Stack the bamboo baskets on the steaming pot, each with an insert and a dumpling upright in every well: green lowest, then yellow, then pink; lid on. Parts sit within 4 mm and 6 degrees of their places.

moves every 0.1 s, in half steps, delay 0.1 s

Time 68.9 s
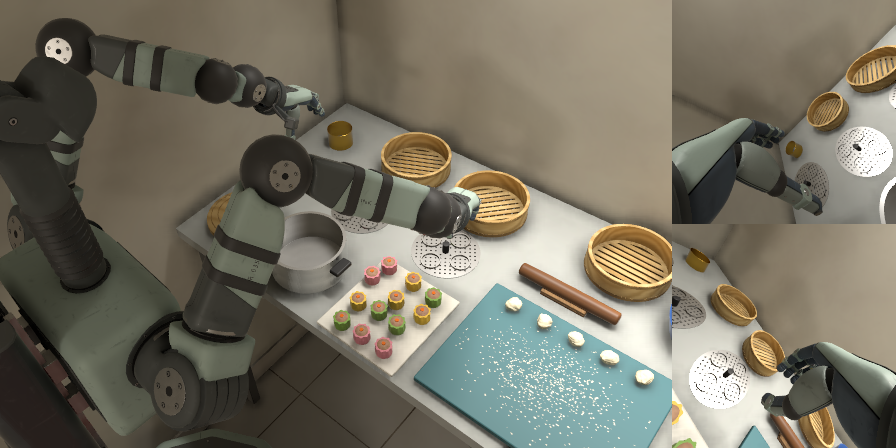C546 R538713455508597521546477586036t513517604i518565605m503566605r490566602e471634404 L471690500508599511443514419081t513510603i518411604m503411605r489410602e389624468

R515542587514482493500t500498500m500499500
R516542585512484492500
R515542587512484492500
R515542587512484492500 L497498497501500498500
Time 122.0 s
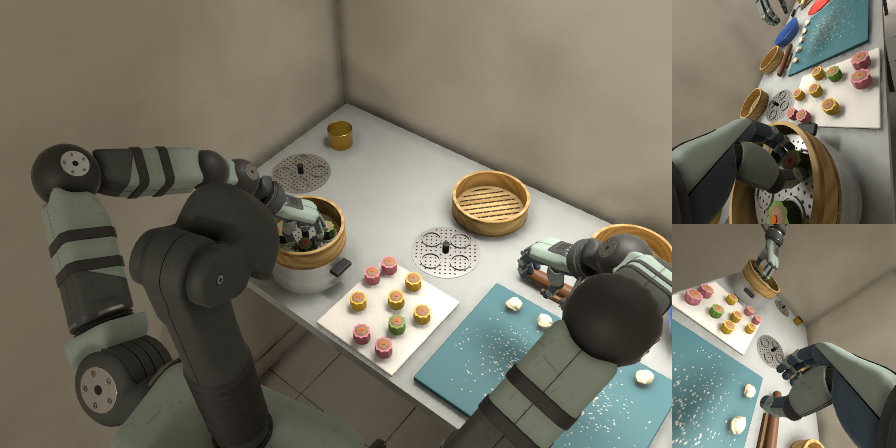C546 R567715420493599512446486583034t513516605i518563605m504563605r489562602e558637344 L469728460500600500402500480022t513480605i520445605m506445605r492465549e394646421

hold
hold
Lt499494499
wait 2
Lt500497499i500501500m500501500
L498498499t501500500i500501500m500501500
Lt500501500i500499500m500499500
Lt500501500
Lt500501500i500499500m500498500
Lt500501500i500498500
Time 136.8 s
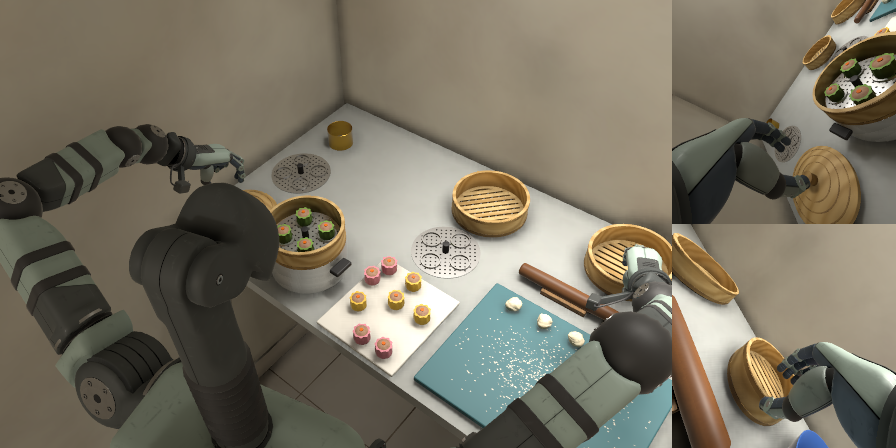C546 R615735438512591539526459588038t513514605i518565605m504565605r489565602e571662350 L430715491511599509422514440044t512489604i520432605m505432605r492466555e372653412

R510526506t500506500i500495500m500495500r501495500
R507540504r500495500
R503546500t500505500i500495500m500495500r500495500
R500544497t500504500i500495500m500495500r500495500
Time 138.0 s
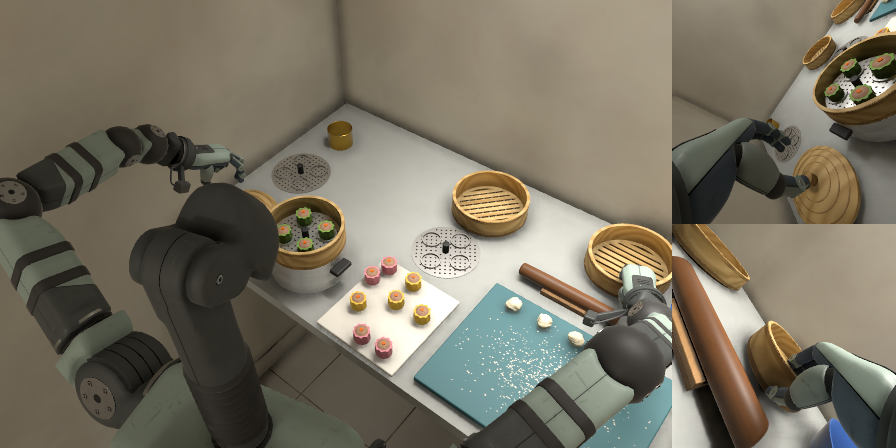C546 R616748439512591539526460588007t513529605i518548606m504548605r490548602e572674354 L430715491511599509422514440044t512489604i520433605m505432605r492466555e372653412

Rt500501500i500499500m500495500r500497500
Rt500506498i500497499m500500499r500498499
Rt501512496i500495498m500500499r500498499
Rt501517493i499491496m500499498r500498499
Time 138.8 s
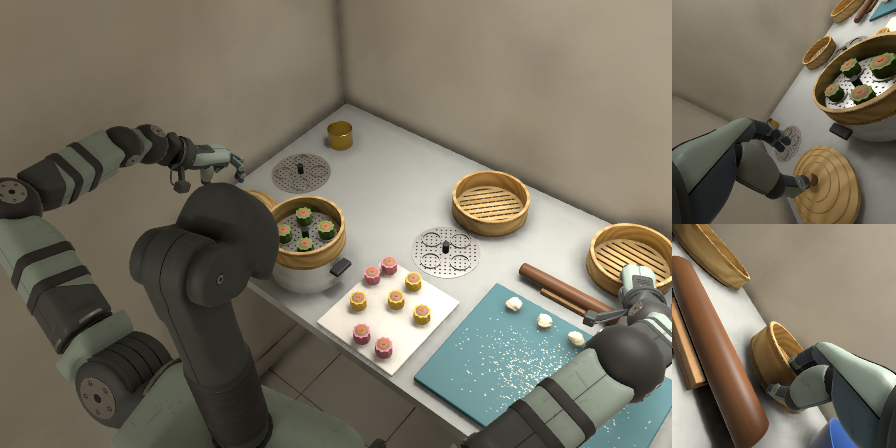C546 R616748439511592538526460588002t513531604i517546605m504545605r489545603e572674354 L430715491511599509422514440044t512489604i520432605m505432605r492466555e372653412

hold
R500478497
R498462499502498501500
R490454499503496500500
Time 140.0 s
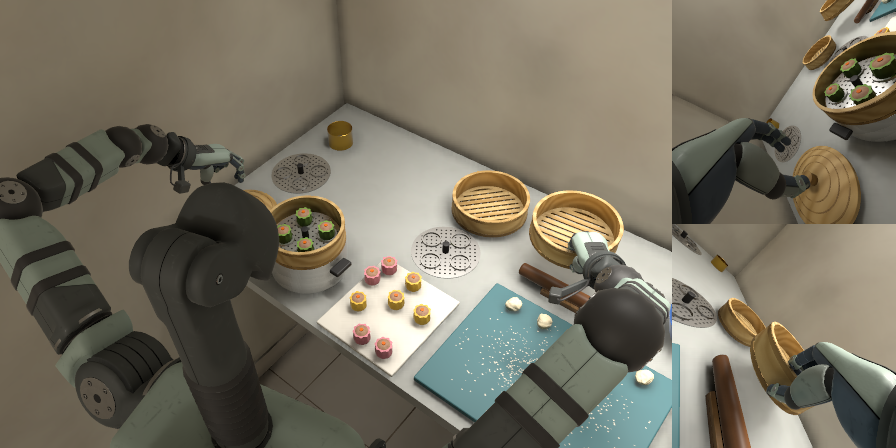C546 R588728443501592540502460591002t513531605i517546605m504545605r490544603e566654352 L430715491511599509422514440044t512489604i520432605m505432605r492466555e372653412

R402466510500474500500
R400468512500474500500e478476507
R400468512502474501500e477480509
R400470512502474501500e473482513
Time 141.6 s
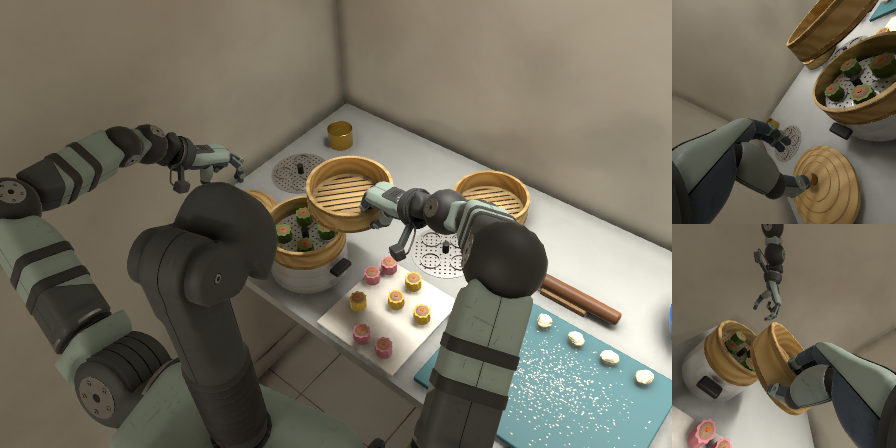C546 R498708454472591529438460567002t513531605i517546605m504545605r490544603e536640366 L430715491511599509422514440044t512489604i520432605m505432605r492466555e372653412

R418508509502480501500
R444518504502484501500
R467522501502490501500
R487514500
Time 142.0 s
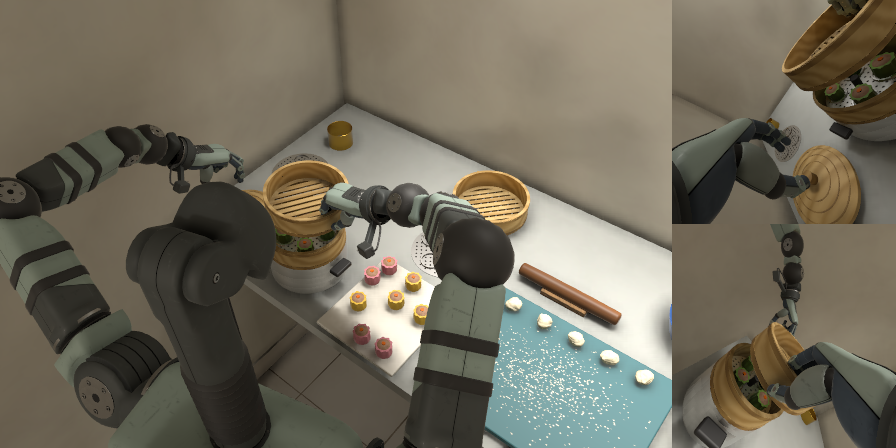C546 R482712456468591525429459557002t513531604i517546605m504544605r489544602e529645373 L430715491511599509422514440044t512489604i520432605m505432605r492466555e372653412

R500502497502498501500
R501498496
Rt499514495r500499499
hold
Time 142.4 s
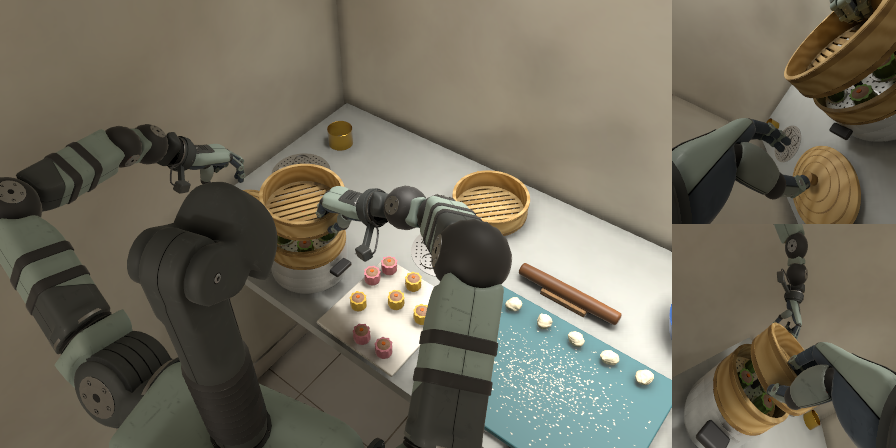C546 R481713457467591525428459556002t513531604i517546605m504544605r489544602e529647374 L430715491511599509422514440044t512489604i520432605m505432605r492466555e372653412

hold
hold
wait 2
R504496495
hold
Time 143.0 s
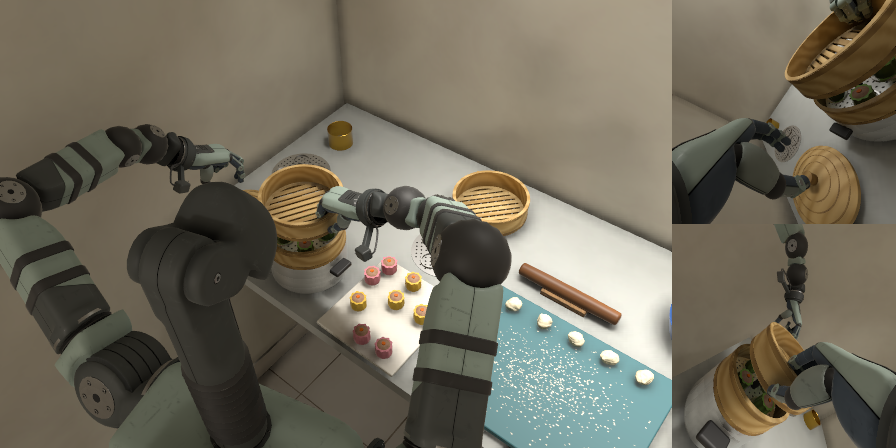C546 R481713457467591525428459556002t512531604i517546605m504544605r489545602e529647374 L430715491511599509422514440044t512489604i520432605m505432605r492466555e372653412

R503498497
hold
hold
R497512495498500496500
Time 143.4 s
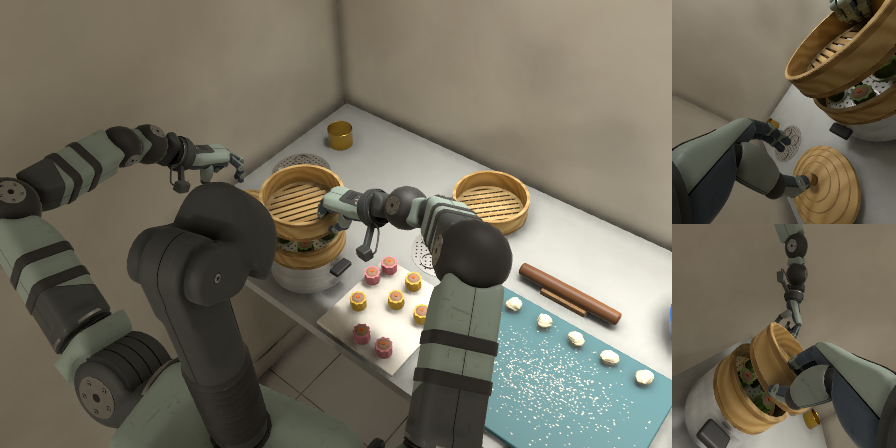C546 R481713456467591525428459556002t512531604i517546605m504544605r489545602e529647374 L430715491511599509422514440044t512489604i520432605m505432605r492466555e372653412

R492526493495500493500
R494528495
R498520496498500499500
R501516496
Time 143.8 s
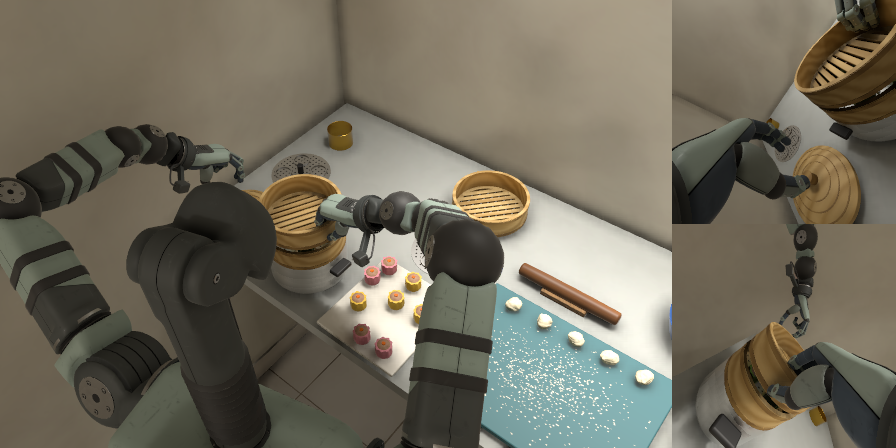C546 R480718456470593522427463557002t512531604i517546605m504545605r489545602e527648375 L430715491511599509422514440044t512489604i520433605m505432605r492466555e372653412

R501514496
R501508496
hold
hold
hold
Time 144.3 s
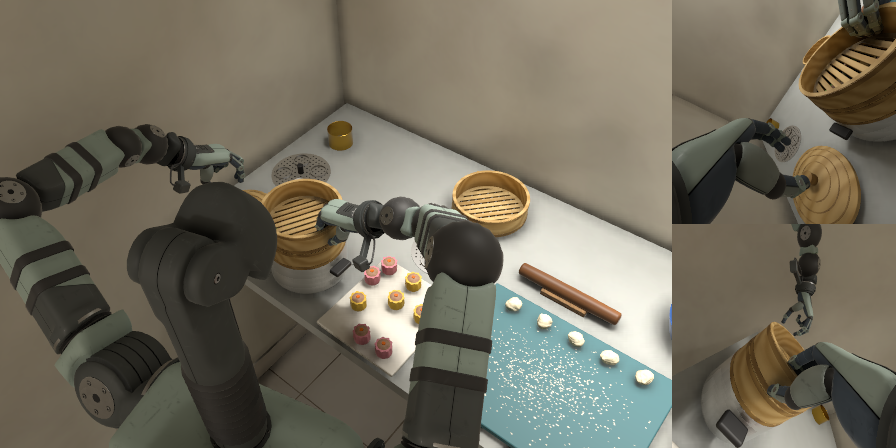C546 R480721456471593522427463557002t512531604i517546605m504545605r489545602e527649376 L430715491511599509422514440044t512489604i520432605m505432605r492466555e372653412

hold
Rt500507498i500496499m500499500r500499500 L521504510499492502500
R500498497t500499500i500499500m500499500r500499500 L543510524497484503500
Ri500501500m500501500r500501500 L564518536496478505500
L577522542496476505500
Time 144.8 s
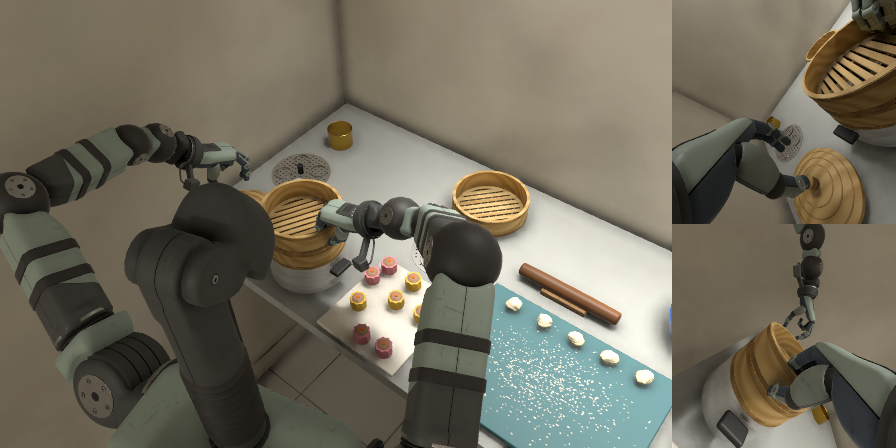C546 R480720456471593522427463557003t512530605i517547606m503545605r489545602e527649376 L434716494510599508425513435044t512489604i520432605m505432605r492466555e377652415

Rt500500499i500501500m500502500r500502500 L584522546495474503500
Rt500499500i500501500r500502500 L585520549495472503500
Rt500495500i500505500m500505500r500505500 L583522548495472506500
R500494497t500492500i500509500m500510500r500510500 L584522546495472506500
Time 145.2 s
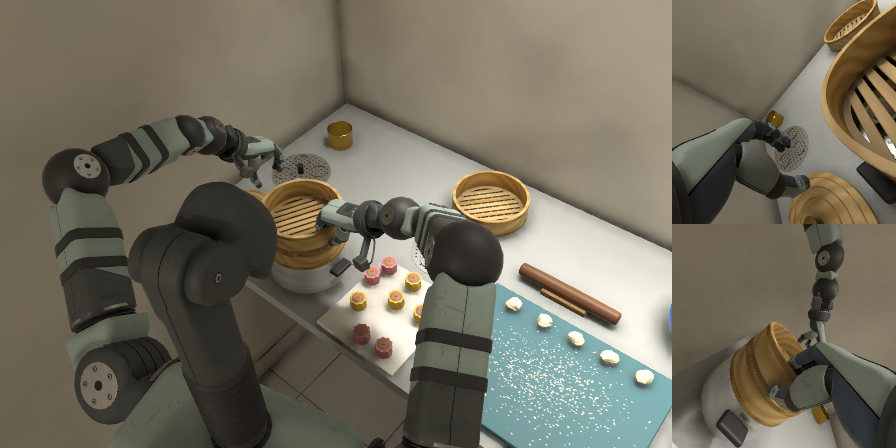C546 R480721456470593522427463557006t512529604i517548606m503547605r489547602e527649376 L451722504505600505439507421044t512489604i520432605m505432605r492466555e398652425

R501476496t500490500i500511500m500511500 L583522545496472505500
R501458496m500510500r500509500 L580524545496474505500
R503450497i501504500r500506500 L562522535497480503500
R507450498498502499500 L543518521499486502500
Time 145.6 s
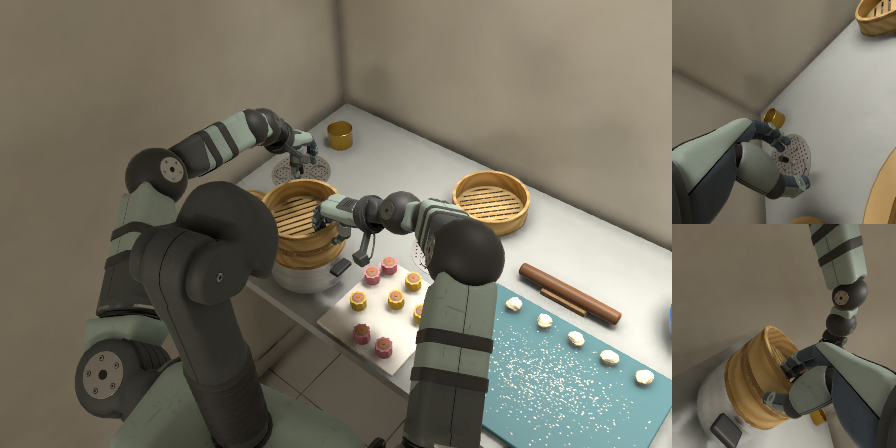C546 R480716456470593522427463557026t512520604i517559605m503558605r489557602e527647375 L469727515501600500456501410044t512489604i520432605m505432605r492466555e424661432

R533462499497506497500 L519510508502492501500
R561478500495508496500
R588490499494510495500 L500496497
R602498501494514495500 L500496497500500500500
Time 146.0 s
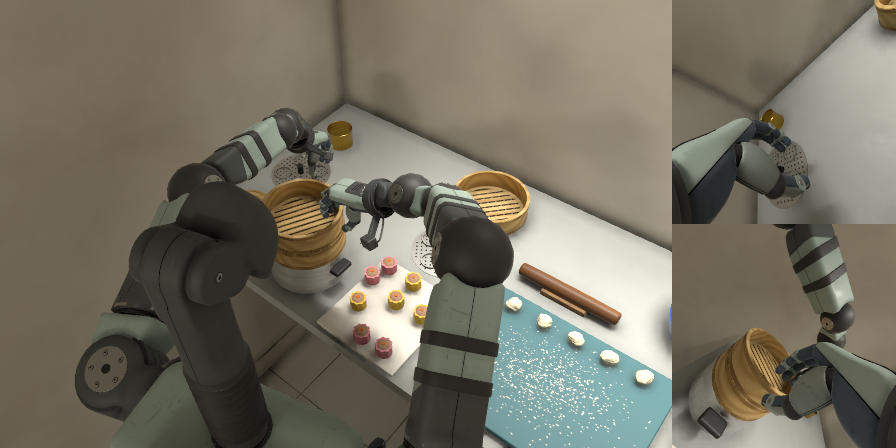C546 R487709456473594521428466561030t512518604i518560605m503561605r489561602e529643371 L475730518500600500462500407044t512489604i520432605m505432605r492466555e434668432

R609504502492514493500
R609508502494514492500
R608508500494514492500
R607510502492514493500
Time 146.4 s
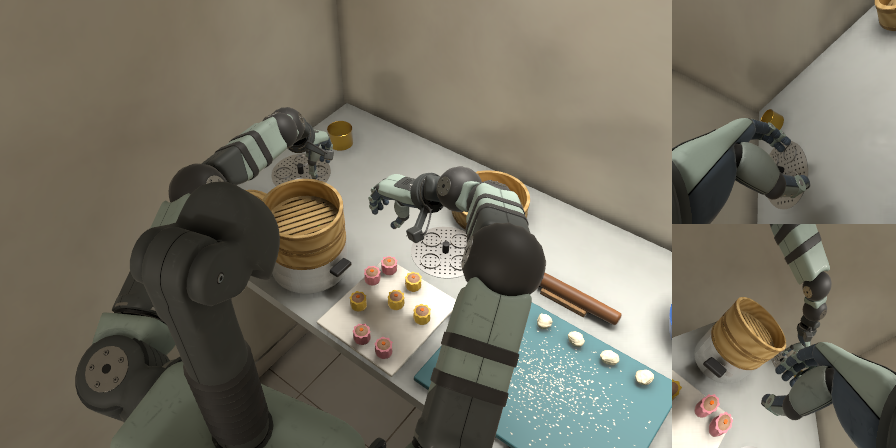C546 R510709457480596519434472569030t512518604i518560605m503561605r489561602e537643369 L475730518500600500462500407044t512489604i520432605m505432605r492466555e434668432

R607512502491514492500
R607512502492514491500
R605512500494514492500
R599514501494514495500
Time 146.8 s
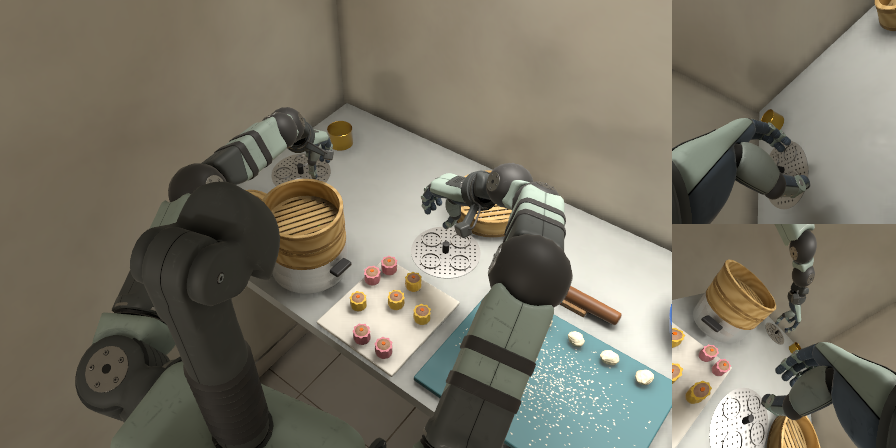C546 R534712458487598515440480578030t512518604i518560605m503561605r489561602e545648368 L475730518500600500462500407044t512489604i520432605m505432605r492466555e434668432

R584514501494512495500
R559512498497508495500
R531506498
hold
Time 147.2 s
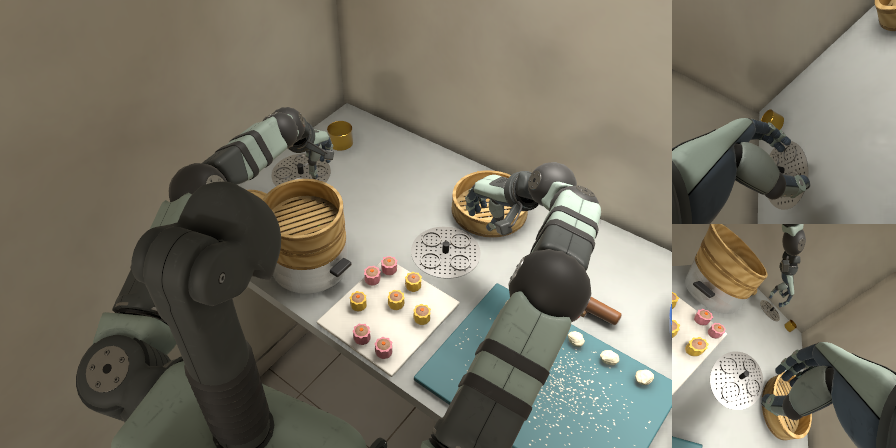C546 R552715458492599512446486583030t512518604i518560605m503561605r489561602e551655368 L475730518500600500462500407044t512489604i520432605m505432605r492466555e434668432

hold
hold
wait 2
R497498497
R494498498 L498498493
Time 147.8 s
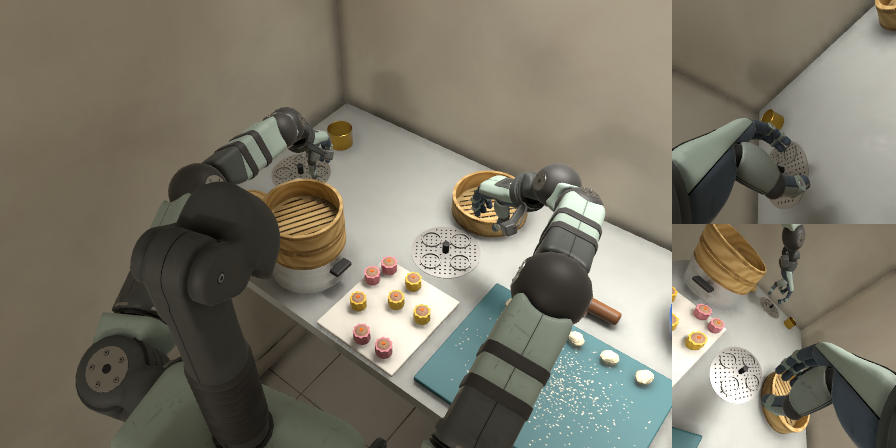C546 R554715458492599512446486583030t512518604i518560605m503561605r489561602e552656368 L475730518500600500462500407044t512489604i520432605m505432605r492466555e434668432

hold
L498498496
hold
hold
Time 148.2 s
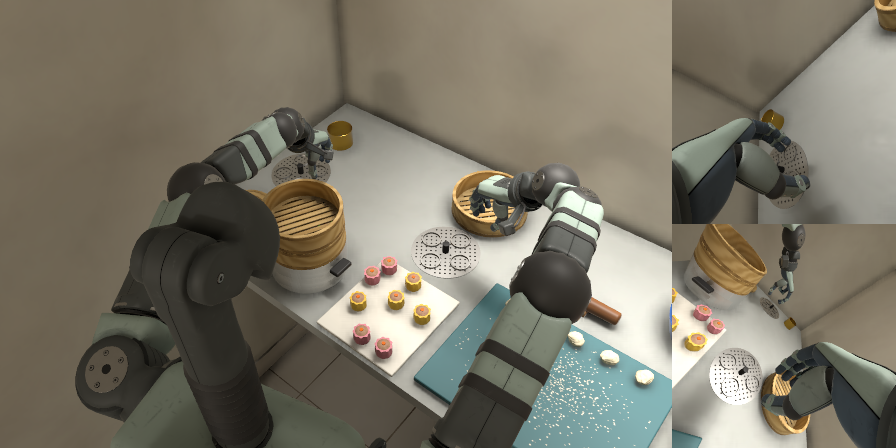C546 R553715459492599512446486583030t512518604i518560605m503561605r489561602e551656368 L475730518500600500462500407044t512489604i520432605m505432605r492466555e434667432

B502504500
B509514500
B518527500
B525538500
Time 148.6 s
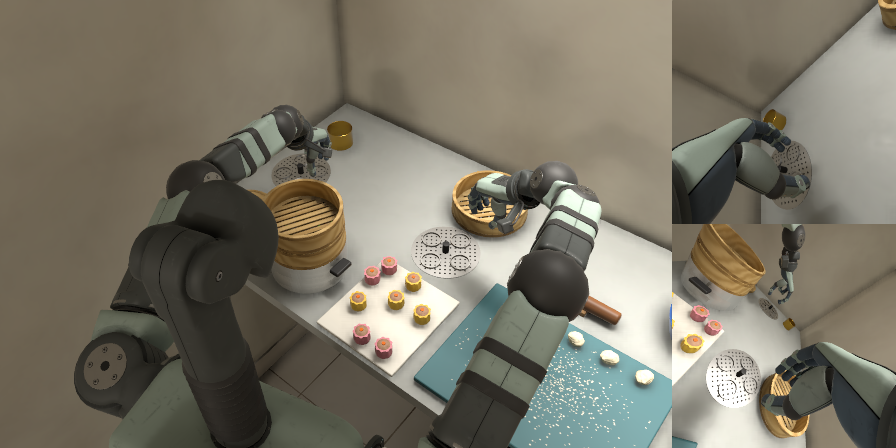C546 R552715461492599513447485583030t512518604i518560605m503561605r489561602e550656370 L473729521499600500462500407044t512489604i520432605m505432605r492466555e433668434

B527542501
R496500502498500499500 B525540501
B519530500
B510516500
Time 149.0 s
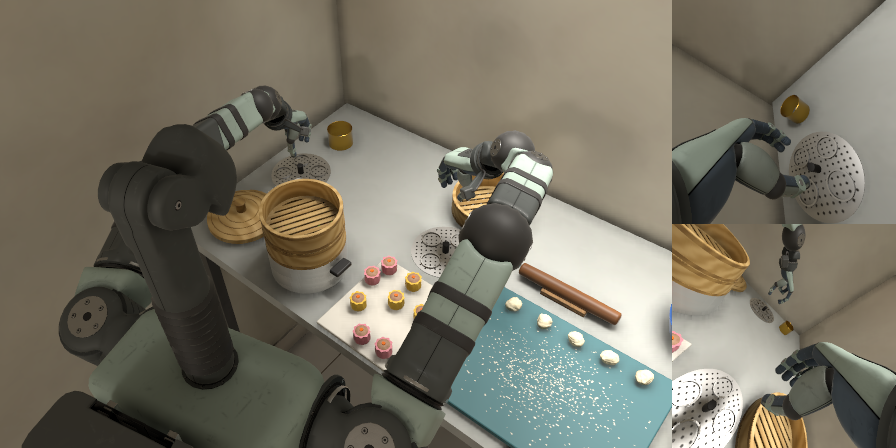C546 R540716482493599511446487583030t512518604i518560605m503561605r489561602e540656388 L461732541500600499462499407044t512489604i520432605m505432605r492466555e422668452

hold
hold
hold
hold
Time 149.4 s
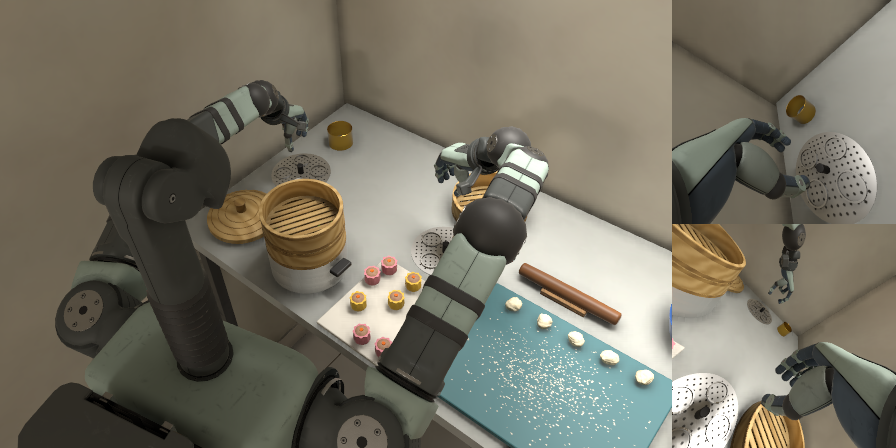C546 R540715482493599512446486583030t512518604i518560605m503561605r489561602e538655392 L461729541500600500462500407044t512489604i520432605m505432605r492466555e420667456

hold
R494500500
hold
hold
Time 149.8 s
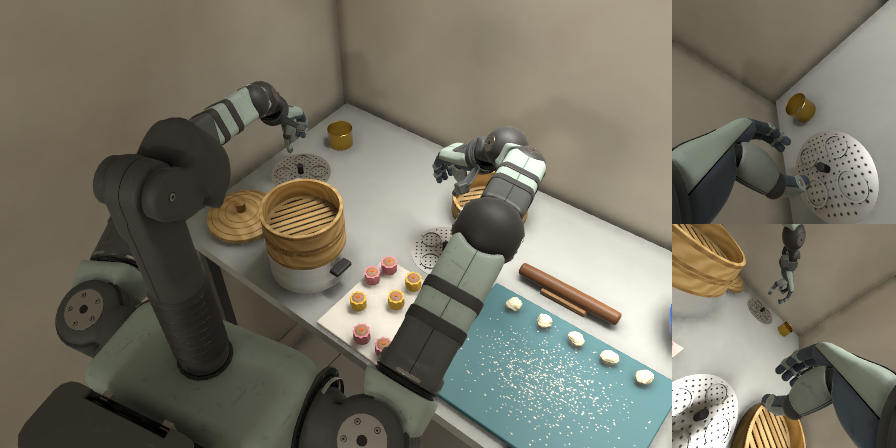C546 R539716483493599511446487583030t512518604i518560605m503561605r489561602e537656392 L460731542500600500462500407044t512489604i520432605m505432605r492466555e420668456

hold
L498502496t500499500
L500522497t500496500i500504501m500503501
L501544498t500495500i500505500m500504500
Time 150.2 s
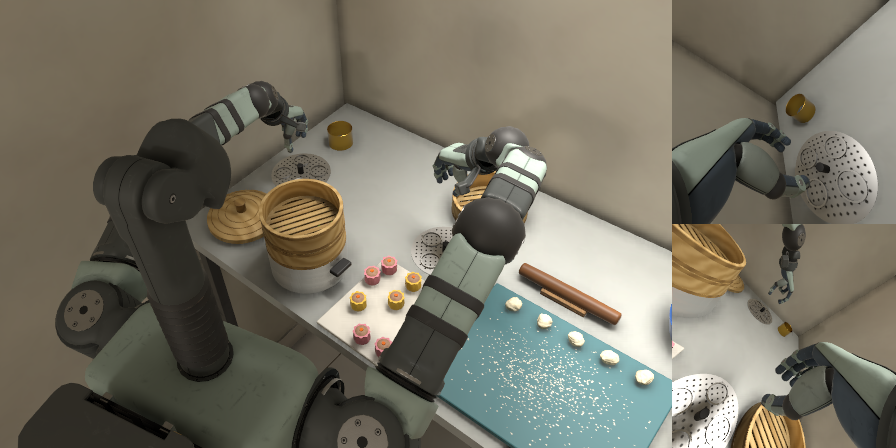C546 R539715483493599512446486583030t512518604i518560605m503561605r489561602e537656392 L461731542500600500462500407044t512489604i520433605m505432605r492466555e420668456

L501560498t500495500m500504500
L501568498t500496500i500505500m500505500
L501560496t500496500i500504500
L500544494t500496500i500504500m500504500
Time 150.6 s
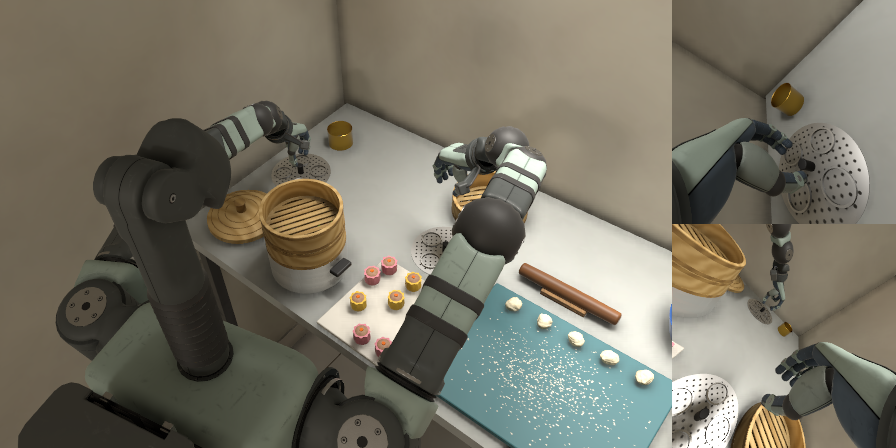C546 R539715483493599511446486583030t512518604i518560605m503561605r489561602e537656392 L461744542500600499463499407033t513483604i520439605m505438605r492466555e421676457

L500522494t500496500i500505500m500505500
Lt500496500
Lt500496500i500504500m500504500
L498498496t500496500i500505500m500505500
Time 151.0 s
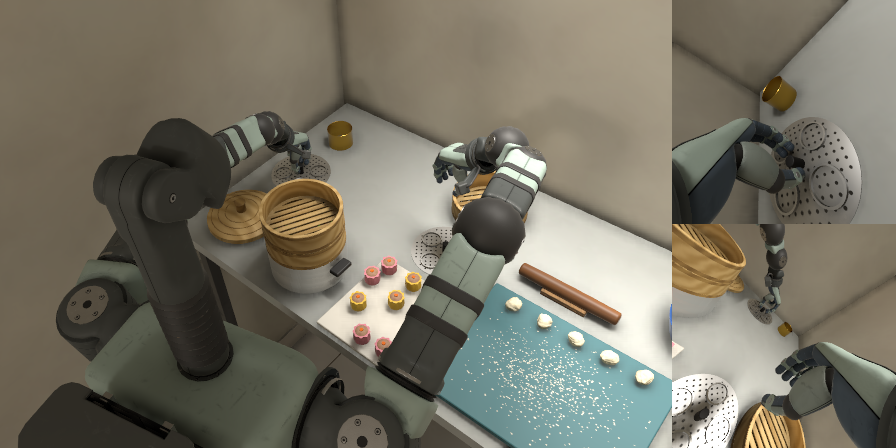C546 R539715483493599512446486583030t512518604i518560605m503561605r489561602e537656392 L461749542500600500462500407023t513479604i520444605m505443605r492466555e422680458

Lt500496500i500505500
Lt500496500i500505500m500505500
Lt500496500i500505500m500505500
Lt500495500i500505500m500505500
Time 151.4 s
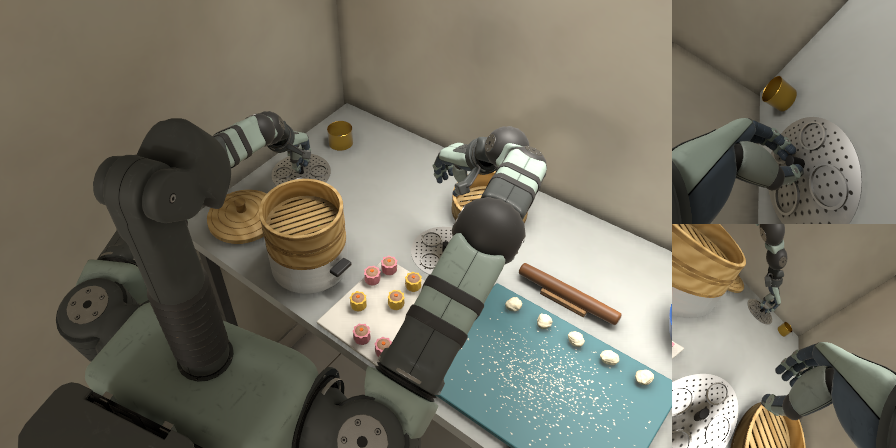C546 R539715483493599512446486583030t512518604i518560605m503561605r489561602e537656392 L461749542500600500463500407013t513474605i520450605m505448605r492466555e422680458

Lt500497500i500505500m500505500
Lt500497499i500501499m500501499
Lt500493497i500502498m500502498r500500499
Lt501490497i499502499m500503498r500500497
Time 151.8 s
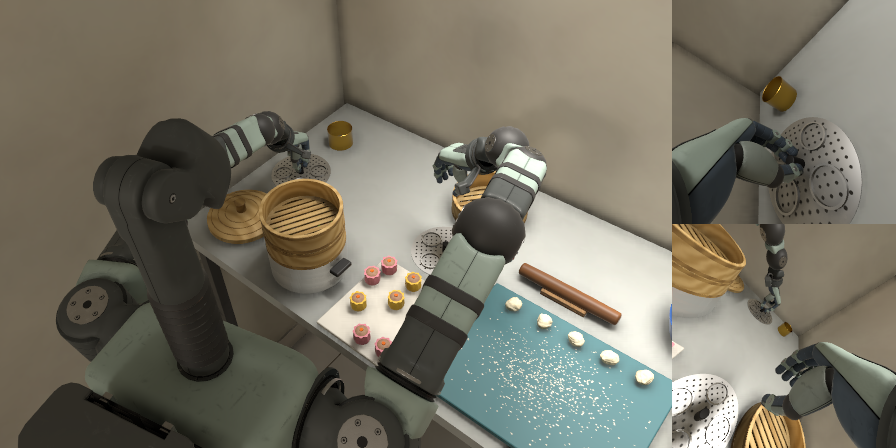C546 R539715483493599512446486583030t512518604i518560605m503561605r489561602e537656392 L461749542500600500463500407010t513474605i520452605m505451605r492466555e422680457

Li499503499
Lt501492498i499504499
Lr500500498
L498494496m499505498r500500498
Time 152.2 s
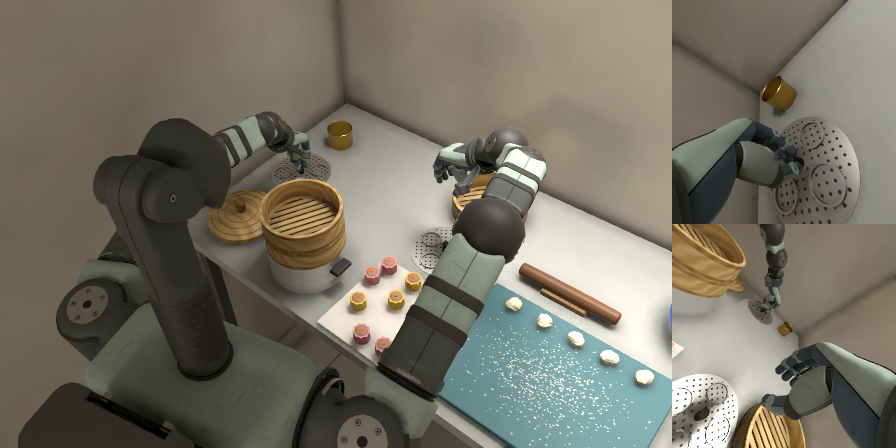C546 R539715483493599511446486583030t512518604i518560605m503561605r489561602e537656392 L461749542500600500462500407008t513472604i520452605m506450605r492466552e422680458

L498480493
L498460490r500500498
L498438480
L500422469501498498500
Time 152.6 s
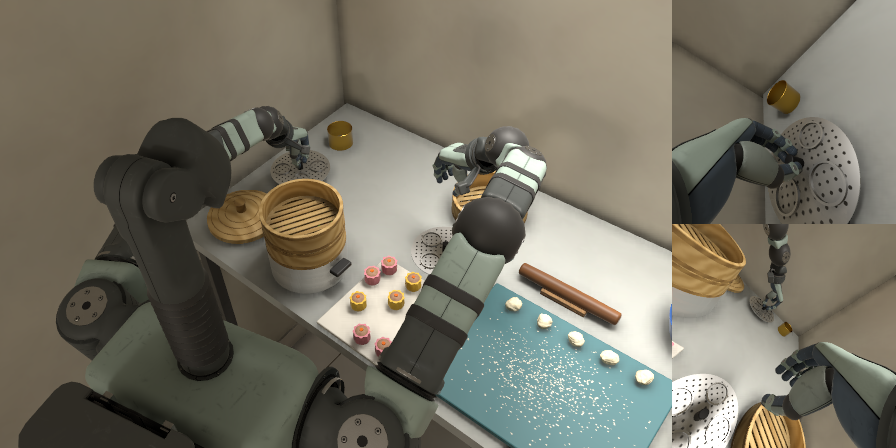C546 R539715483493599511446486583030t512518604i518560605m503561605r489561602e537656392 L461744542500600500463500407008t513472604i520452605m505450605r492466550e421676457

L501410459t500493498r500499499
L502406452500498500500
L502406446
L504410440499498502500r500499499
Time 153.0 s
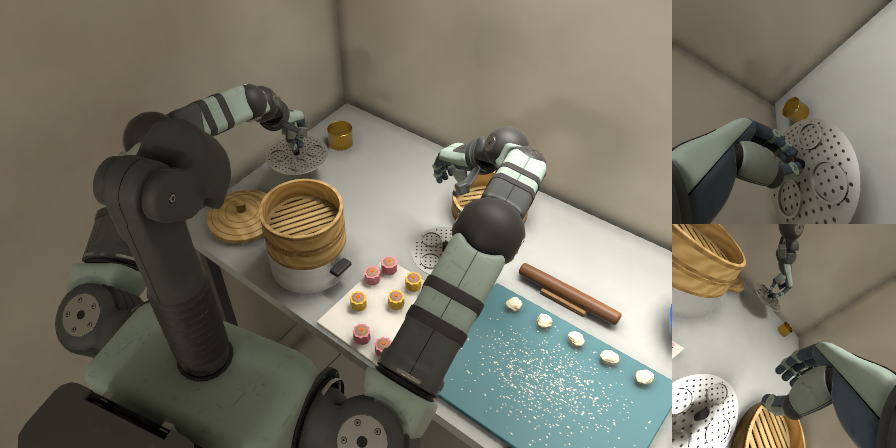C546 R539715483493599511446486583030t512518604i518560605m503561605r489561602e537656392 L462725533500600500464501407008t513472604i520453605m505450605r492465549e415658454

L505416433499496502500e476440469
L504420427e475444468
L505428420500498500500e477444462
L506438413
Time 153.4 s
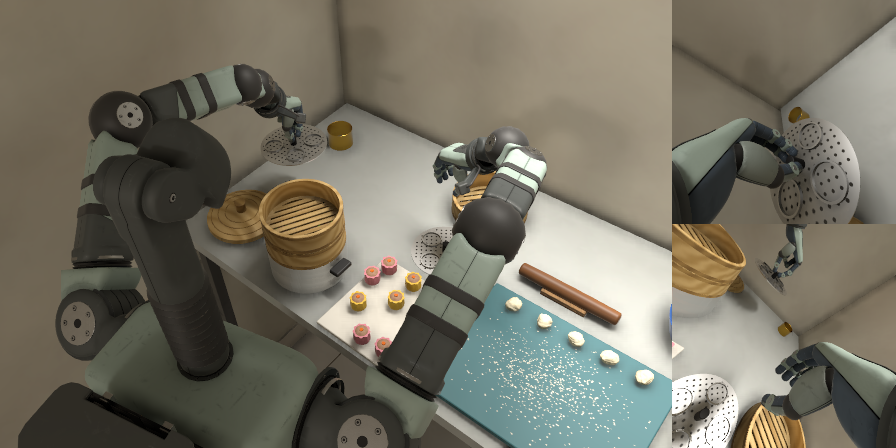C546 R539715483493599511446486583030t512518604i518560605m503561605r489561602e537656392 L463707518500600500466500406008t513472604i520453605m505450605r492465548e408643446

L507450406500498500500
L507462400
L506478397499498502500
L506492397
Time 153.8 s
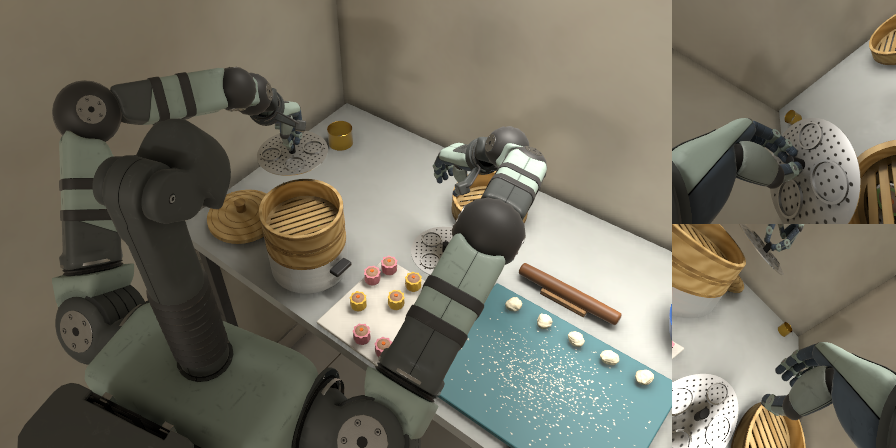C546 R539715483493599511446486583030t512518604i518560605m503561605r489561602e537656392 L464698498500600501467501406008t513472604i520453605m505450605r492465548e402632437

L507508403498498499500
L508520414
L504526440500498500500
L503526463
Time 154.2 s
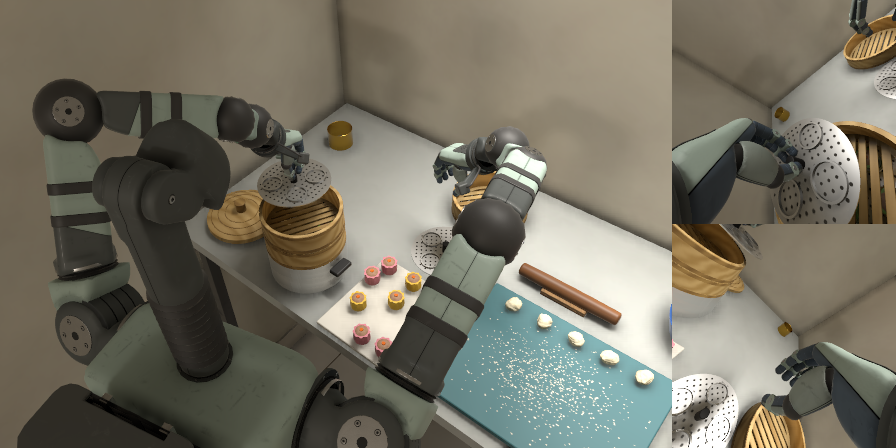C546 R539715482493599512446486583030t512518604i518560605m503561605r489561602e537656392 L466701478500600500468501405008t513472604i520453605m505450605r492465548e399626430

L500518482t499493498i500502499
hold
hold
hold
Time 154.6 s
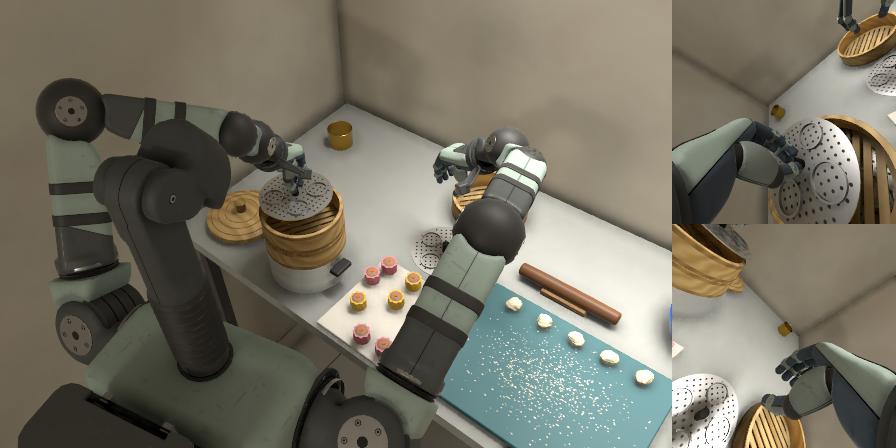C546 R539715483493599511446486583030t512518604i518560605m503561605r489561602e537656392 L466704475500600500469500405008t513472604i520453605m505450605r492465548e400626430

hold
hold
hold
L500498500
hold
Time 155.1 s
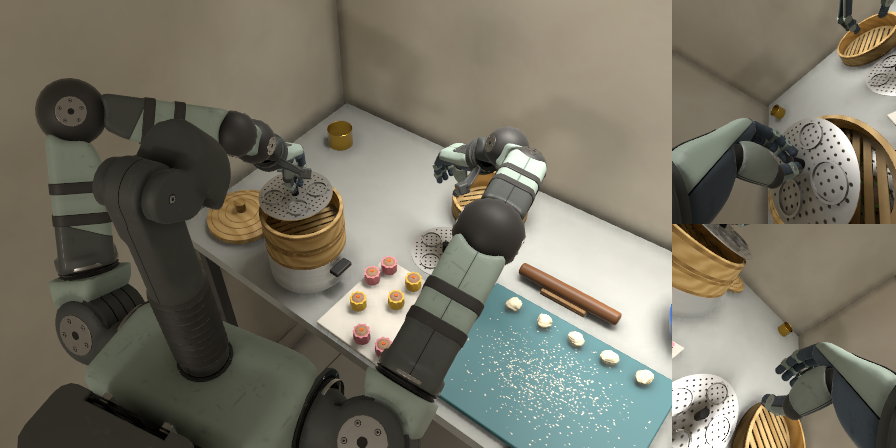C546 R539715483493599512446486583030t512518604i518560605m503561605r489561602e537656392 L466704475500600500469500405008t513472604i520453605m505450605r492465548e400626430

hold
hold
L504498483502508501500
L512498468503516503500
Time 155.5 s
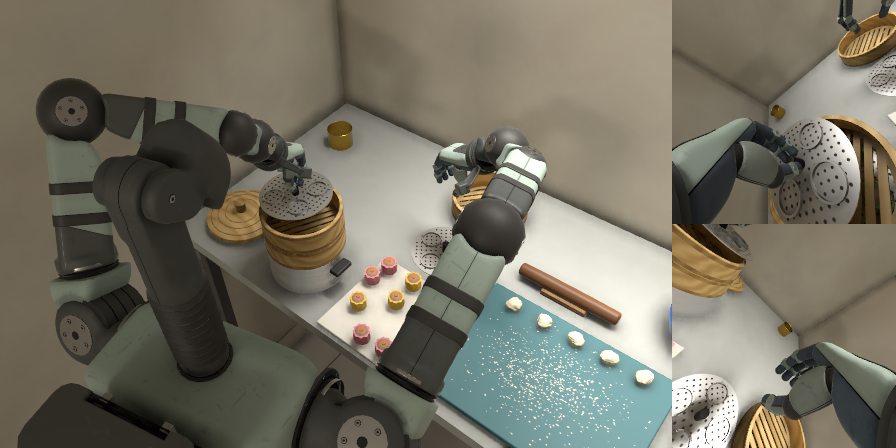C546 R539715483493599512446486583030t512518604i518560605m503561605r489561602e537656392 L466704476500600500469500405008t513472604i520453605m505450605r492465548e400626430

L512504471504516501500
L507510480503510500500
L502518491
L500524497e508514518
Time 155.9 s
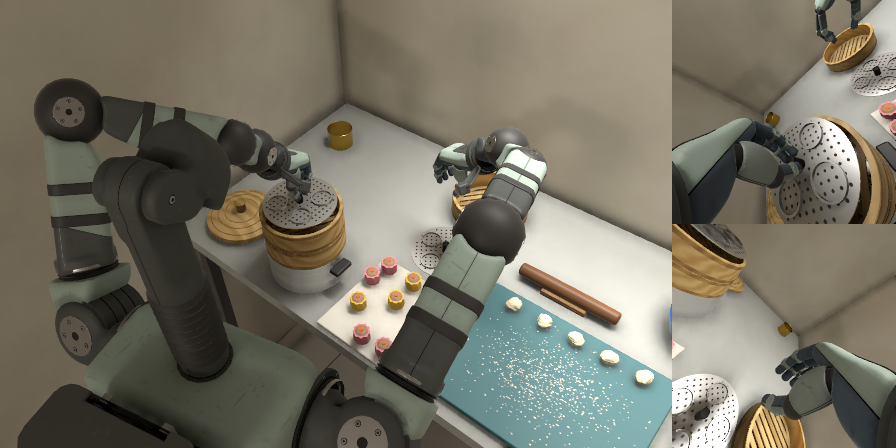C546 R539715482493599512446486583030t512518604i518560605m503561605r489561602e537656392 L468705470499600503459502409008t513472604i520453605m505450605r492465548e400626429

L498534499
L500538497
L498534496
L498528496
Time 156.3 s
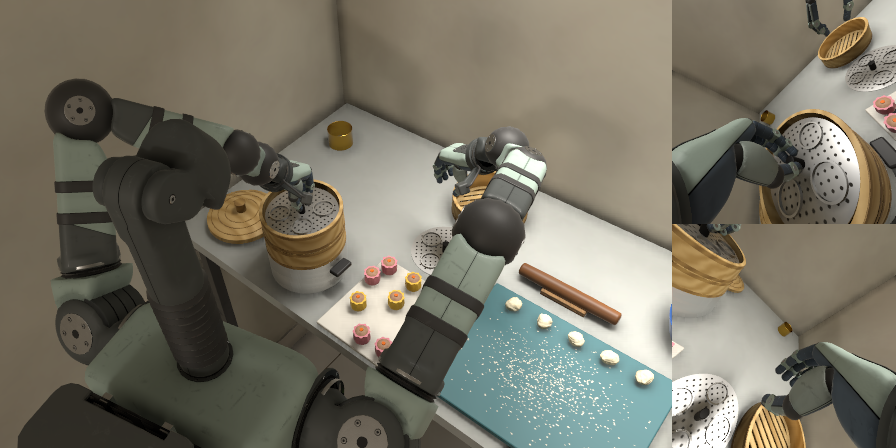C546 R539715483493599511446486583030t512518604i518560605m503561605r489561602e537656392 L469712470499600502459502409008t513472604i520453605m505450605r492465548e402628433

hold
L498502499t498493498m501505498
hold
hold
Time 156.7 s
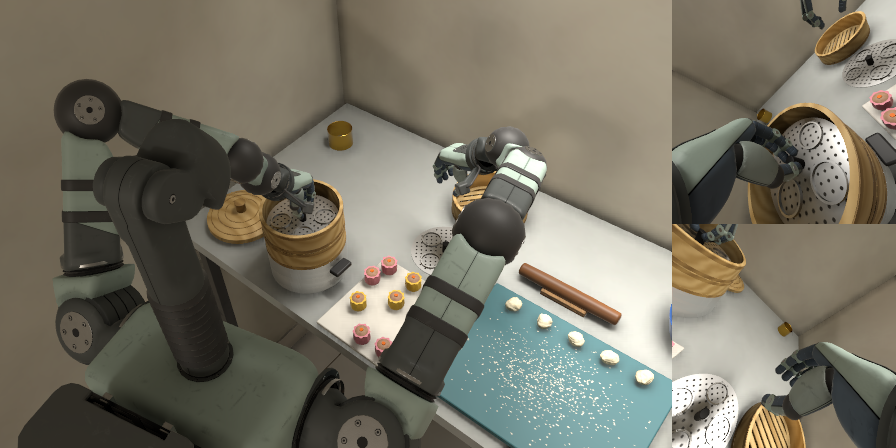C546 R539715483493599512446486583030t512518604i518560605m503561605r489561602e537656392 L469716470499600502459502409008t513472604i520453605m505450605r492465548e404630434

hold
L500506497502502501500
L500510494503502503500
L500508494
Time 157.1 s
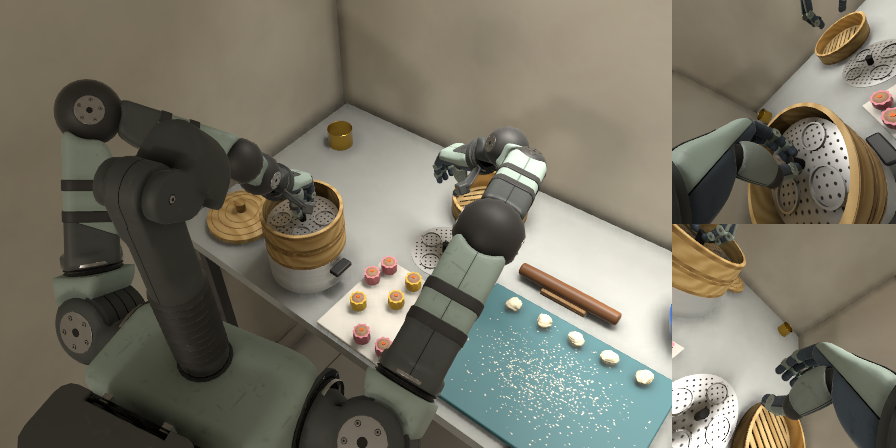C546 R539715483493599512446486583030t512518604i518560605m503561605r489561602e537656392 L469717470499600503459502409008t512472604i520454605m506450605r492465548e404630435

L500502497502500501500
hold
Lt501492498i499501500
hold
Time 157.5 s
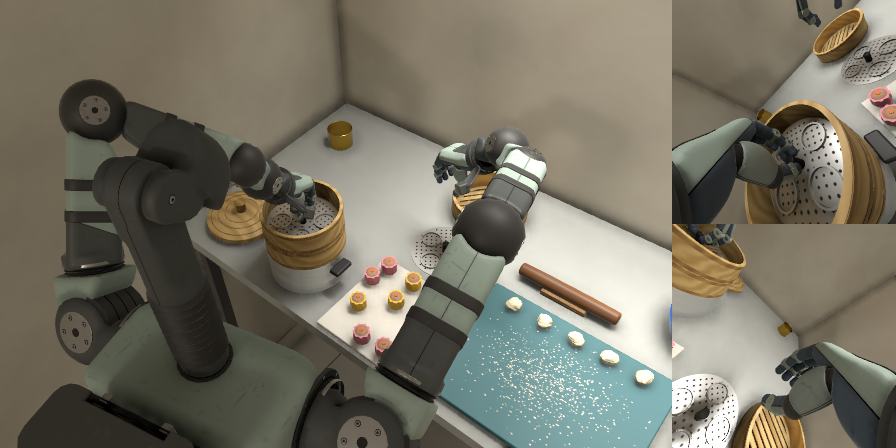C546 R539715482493599512446486583030t512518604i518560605m503561605r489561602e537656392 L469718470498600504458503409008t512472604i520453605m506450605r492465548e406630435

hold
L498498499500492500500
L498496499500484500500
L500494500500482500500
L500494500500484500500
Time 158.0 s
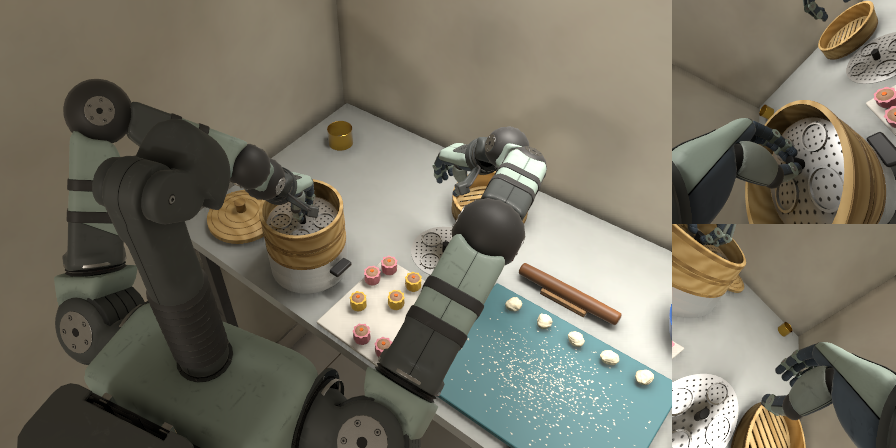C546 R539715483493599511446486583030t512518604i518560605m503561605r489561602e537656392 L469718470497600504465502406008t512472604i519453605m506450605r492465548e408629434

L500494497503490500500
hold
L498498499500500500500
hold
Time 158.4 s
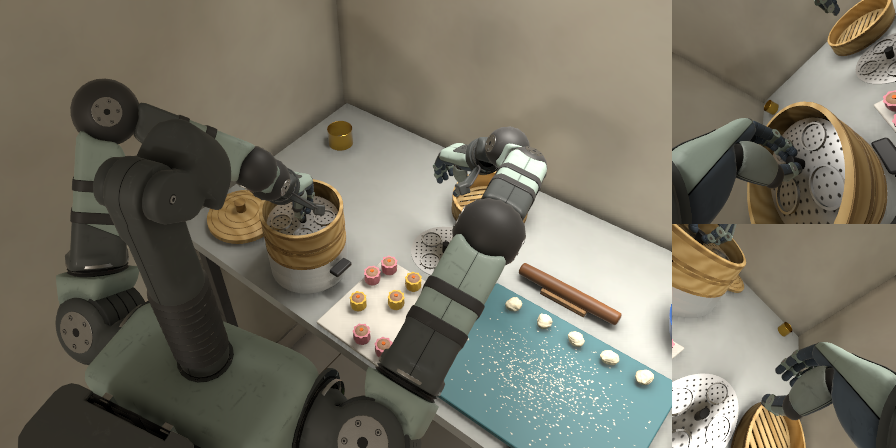C546 R539715482493599512446486583030t512518604i518560605m503561605r489561602e537656392 L469717470497600504471503404008t512472604i520453605m506450605r492465548e411628432

hold
hold
Lt501494499m499505498
Lt500498499i500501500m500502499
